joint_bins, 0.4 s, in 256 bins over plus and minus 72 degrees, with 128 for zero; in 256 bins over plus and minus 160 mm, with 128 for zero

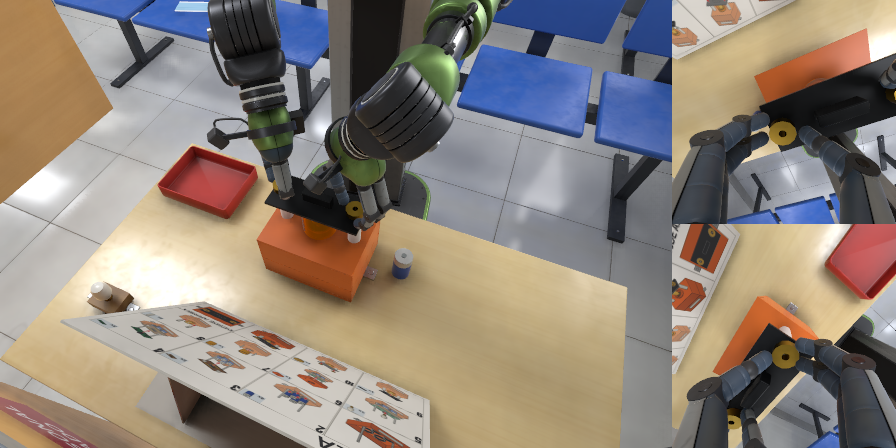R joints -23 2 98 7 -61 169, 502 -30 190, -1 0 -100, -84 -55 1, 24, tips 0 -21 142, 12 21 146, -12 19 145. L joints -8 15 81 38 -111 73, 519 94 191, 1 0 -100, -57 -82 -1, 32, tips 0 25 145, 12 -24 146, -12 -24 146. Torso joints 806. Base. Camera 888 181 693, -54 -17 -82, -27 96 -2

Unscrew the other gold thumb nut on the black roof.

128 128 128 128 128 128 57 128 123 131 128 126 129 128 131 129 128 128 128 128 128 128 49 128 125 128 128 132 128 128 132 128 128 128 128 128
